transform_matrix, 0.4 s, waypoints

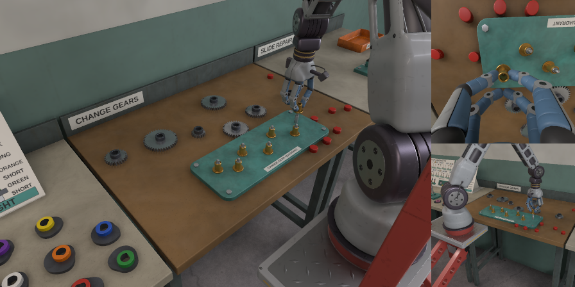R 673 -275 82, 1 0 -100, -1 100 0, 13, tips 18 -13 147, 18 16 147, -18 7 144, -18 -7 144. Base. Camera 169 477 608, 60 -50 -62, -64 -76 0
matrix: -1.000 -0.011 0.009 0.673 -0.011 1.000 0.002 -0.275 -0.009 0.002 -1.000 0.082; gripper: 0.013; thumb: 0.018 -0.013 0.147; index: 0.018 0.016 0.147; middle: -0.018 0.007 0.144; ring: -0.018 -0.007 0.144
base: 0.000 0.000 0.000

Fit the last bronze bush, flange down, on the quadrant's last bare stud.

matrix: -1.000 -0.011 0.008 0.674 -0.011 1.000 0.002 -0.276 -0.008 0.002 -1.000 0.074; gripper: 0.000; thumb: 0.018 -0.007 0.144; index: 0.018 0.006 0.143; middle: -0.018 0.006 0.144; ring: -0.018 -0.006 0.144
